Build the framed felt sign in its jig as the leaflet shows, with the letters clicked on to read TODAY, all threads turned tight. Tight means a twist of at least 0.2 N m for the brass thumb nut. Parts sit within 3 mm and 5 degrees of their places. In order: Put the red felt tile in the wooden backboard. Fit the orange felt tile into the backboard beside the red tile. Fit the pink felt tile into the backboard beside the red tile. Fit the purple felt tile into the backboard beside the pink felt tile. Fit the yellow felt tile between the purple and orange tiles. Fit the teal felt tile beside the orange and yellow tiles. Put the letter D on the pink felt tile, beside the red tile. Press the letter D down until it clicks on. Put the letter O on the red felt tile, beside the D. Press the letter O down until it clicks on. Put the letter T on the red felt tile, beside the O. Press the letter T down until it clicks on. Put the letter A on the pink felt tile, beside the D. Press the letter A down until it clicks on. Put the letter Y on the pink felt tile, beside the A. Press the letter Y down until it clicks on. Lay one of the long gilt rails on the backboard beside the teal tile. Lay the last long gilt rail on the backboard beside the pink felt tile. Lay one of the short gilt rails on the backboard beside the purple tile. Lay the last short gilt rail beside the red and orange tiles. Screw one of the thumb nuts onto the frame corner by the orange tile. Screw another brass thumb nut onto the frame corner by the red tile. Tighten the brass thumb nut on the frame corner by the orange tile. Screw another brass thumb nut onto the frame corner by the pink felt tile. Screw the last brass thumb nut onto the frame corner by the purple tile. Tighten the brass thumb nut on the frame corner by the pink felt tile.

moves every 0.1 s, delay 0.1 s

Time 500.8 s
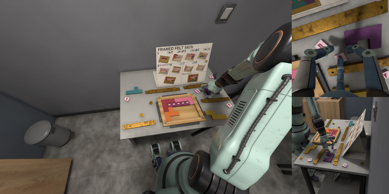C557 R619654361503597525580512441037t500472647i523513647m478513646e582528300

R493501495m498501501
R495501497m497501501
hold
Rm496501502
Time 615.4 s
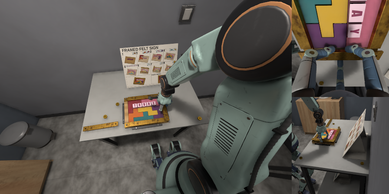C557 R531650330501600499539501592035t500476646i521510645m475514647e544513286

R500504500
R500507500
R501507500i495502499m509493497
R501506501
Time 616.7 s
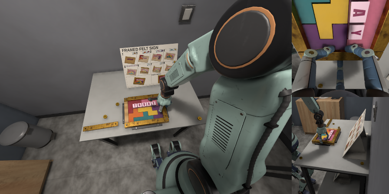C557 R531653330501600499539501592038t500474646i522510645m473515647e543515288

Rt500486500i511509501
Rt500491500i508506501m496503499
Rt500497500i504503501m499501500
R499495500
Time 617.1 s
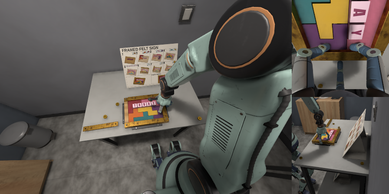C557 R531653330501600499539501592061t500461646i532518646m466519646e543515288

R496485499500499500500
R484480494500494500500
R466481488500487501500
R451486483499481501500
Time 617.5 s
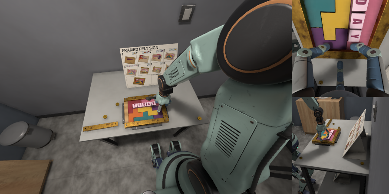C557 R526647328501600499533500595061t500461646i533519646m466519647e543513284

R444493481499476500500
R442498480500474500500
R441500479500472501500
R441501479500472501500
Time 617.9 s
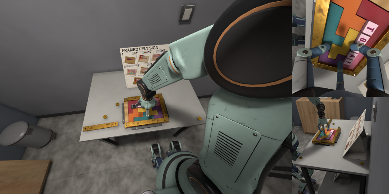C557 R502644320501600500497500600061t500461646i533519646m466519647e536512280

R441501479499472501500
R440500479499472501500
R441500479499472501500
R441501479500472502500
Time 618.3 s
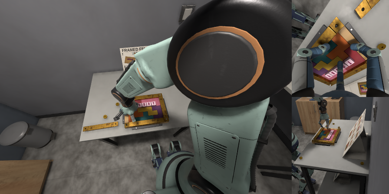C557 R476644311501600500456501590061t500461646i533519646m466519647e525515280

R441501479500472502500
R441501479500472501500
R440501479500472501500
R443503481499475501500
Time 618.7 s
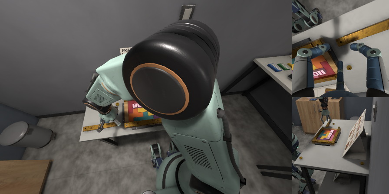C557 R450644302501600500423500564061t500461646i533519646m466519647e511521278

R446507481499477501500
R458511485500482501500
R474515491500489501500
R489513497500496501500
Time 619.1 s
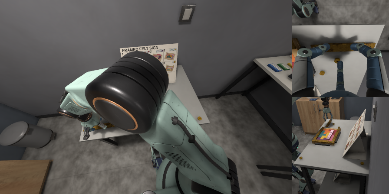C557 R429648295501600500407501536061t500461646i533519646m466519647e494532276

R496507499
hold
hold
hold
R502501501
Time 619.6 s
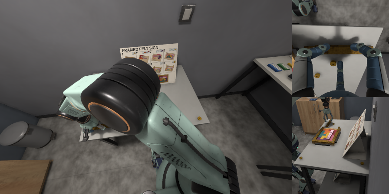C557 R428650294500600500406500535061t500461646i533519646m466519647e493533276

R503504502
R503507502
R503510501
R502512501
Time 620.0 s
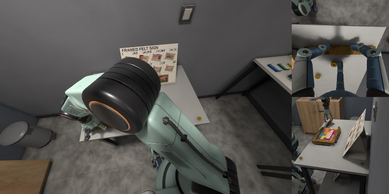C557 R428652295500600500406500535061t500461646i533519646m466519647e493534277

R501512500
R500510500
R500508500
R500505500
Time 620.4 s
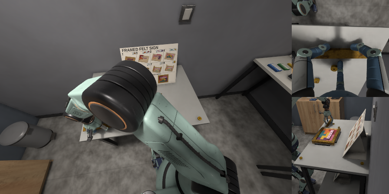C557 R429657295500600500406500535061t500461646i533519646m466519647e491536278

hold
hold
hold
Rt500511500i490494500m511494500
hold
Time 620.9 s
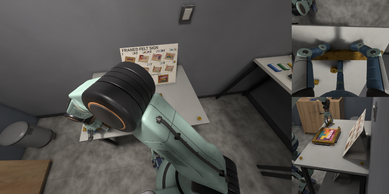C557 R429658295500600500406500535061t500461646i533519646m466519647e491537278

Rt500512500i490494500m511494500
Rt500503500i499500500m502499500
Rt500502499i496499498m505498498
Rt500503498i494498497m507496496
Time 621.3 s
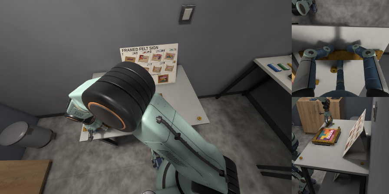C557 R429658295500600500406500535041t500472647i524513647m474515647e491536278

R500495500t500506498i492496497m509495496
R500486500500499500500i494497498m508495497
R504477502500494500500t500504499i494499499
R510469506500486500500i495501500
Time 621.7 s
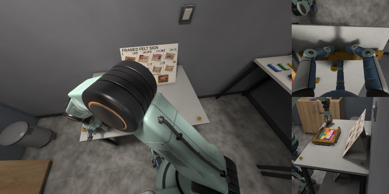C557 R429654295500600500406500534036t500475646i522510645m475515646e494533277

R519468513500476500500
R530474521501465500500i495502499m508494497
R539483526501458500500
R543491529500457499500
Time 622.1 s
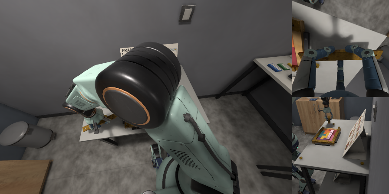C557 R440642302499600500400499491036t500475646i521511646m475514646e506524278

R543497529500457499500
R543500529501457499500i495499498m509495497
R541503527501458499500
R537506524501460499500
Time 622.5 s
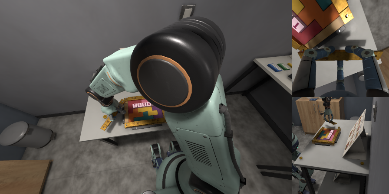C557 R457640313500600500421500439036t500475646i521510646m475514646e514520281

R528509519501468500500
R518512512501479500500
R509511506500488499500
R503508502
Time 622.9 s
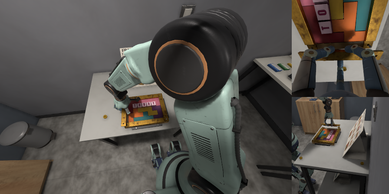C557 R469644321499600500458500409036t500475646i521510645m475514646e519520285

R500505500
R500503500
hold
R500501500
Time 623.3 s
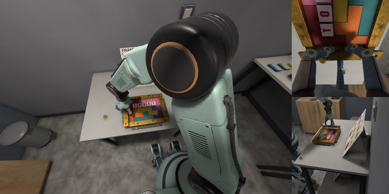C557 R470647322500600500462500407036t500475646i521510645m475514646e518521286

hold
hold
hold
R502501500500501500500
R504503501500502500500
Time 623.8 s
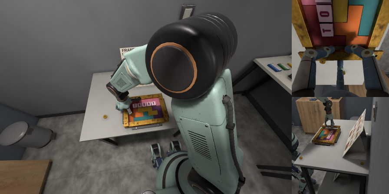C557 R470647322500600500462500407036t500475646i521510645m475514646e518521286

R503504501i495501499
R501503500
R499502500
R498501500
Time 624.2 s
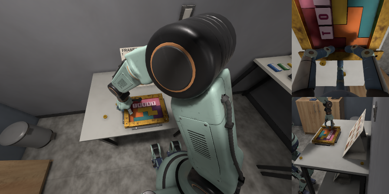C557 R471649322500600500460500408036t500475646i521510645m475514646e518522287

R497502500
R497502500
R498502500
hold
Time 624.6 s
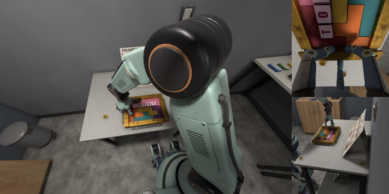C557 R470649322500600500460500408036t500475646i521510645m475514646e517522287

hold
hold
R500503500
R500507500
R500508500
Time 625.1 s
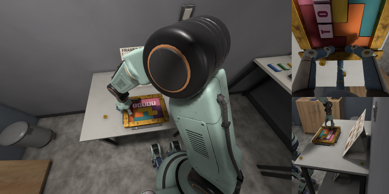C557 R470650322500600500461500408036t500475646i521510645m475514646e517523287

R500507500i495502499m508494497
R500504500
R500503500
hold
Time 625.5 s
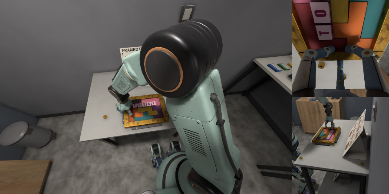C557 R470653322500600500461500408036t500475646i521510645m475514646e516524288

hold
Ri496501499m506495498
Rt500501500i499500500m502498500
Rt500499500i501501500m499501500
Rt500497500i503502500m497502500
Rt500495500i505503500m496502500
Rt500491501i509507501m495503500
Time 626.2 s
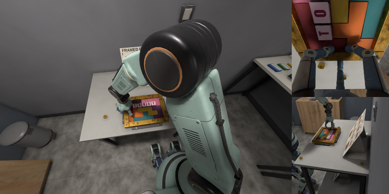C557 R470653322500600500461500408040t500473646i523511645m472516647e516524288

Rt500492501i507506501m498502500
Rt500493501i504504501
R500499500t500495501
R500497500
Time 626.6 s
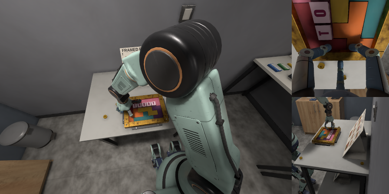C557 R470653322500600500460500408055t500463647i530517646m470518647e516524288

R500494500t500501500i500501500
R500490500
R500489500
R500493499t500501500
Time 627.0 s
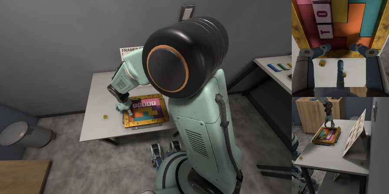C557 R470650322500600500460500408055t500464647i530517647m470518647e517523287

Rt500501500
hold
hold
R494493499500499500500t500505500i496497500m505497500
R485486497500497500500
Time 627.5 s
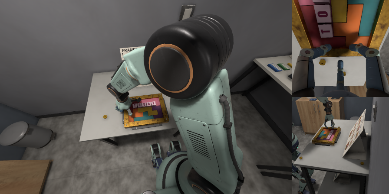C557 R470649322500600500460500408054t500465647i530517647m470518647e517522287

R471487494500494500500t500506500i496498500m505497500
R458492491500491500500t500505500i496498500m504497500
R448496489500488500500t500504499i496498499m504497499
R445500488500488500500t500502500i498499500m502499500
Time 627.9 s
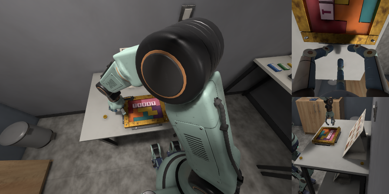C557 R458644319500600500469500405042t500472647i525515647m475515647e513523285

R448505489500489501500t500504499i496498499m504498499
R455510490500490501500t500499500i501500500m500500501
R469514493500494501500t500499500i500500501m499500500
R484516497500497501500
